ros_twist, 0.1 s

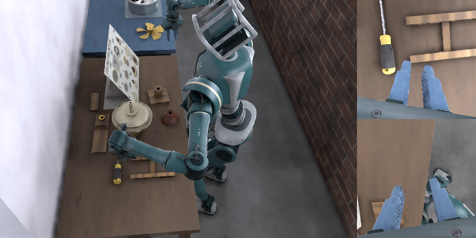R 426 -276 231, 1 1 -100, -66 -75 -1, 36. L 247 499 178, 6 -29 -96, -98 -22 0, 17. Base. Camera -259 1132 1371, 26 -59 -76, -90 -43 3

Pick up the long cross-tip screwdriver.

right_twist: {linear: {x: 0.000, y: 0.000, z: 0.000}, angular: {x: 0.00, y: 0.00, z: 0.00}}
right_gripper: {position: 0.036}
left_twist: {linear: {x: 0.000, y: 0.000, z: 0.000}, angular: {x: 0.00, y: 0.00, z: 0.00}}
left_gripper: {position: 0.017}
cmd_vel: {linear: {x: 0.009, y: 0.005}, angular: {z: 0.09}}
